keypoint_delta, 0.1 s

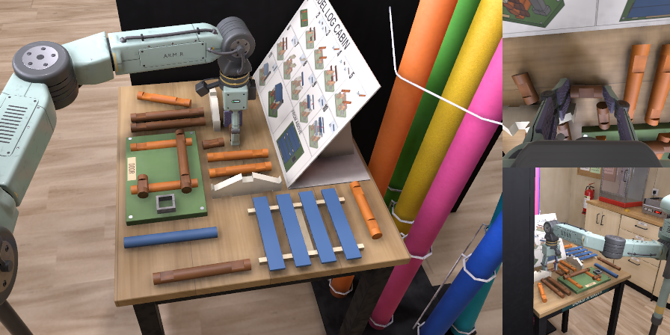R -16 752 834, 0 100 0, 11 0 -99, 58. Base. Camera 773, 2 73 69, 100 -3 0

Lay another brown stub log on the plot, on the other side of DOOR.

R500500500505500460496500540 B500500500
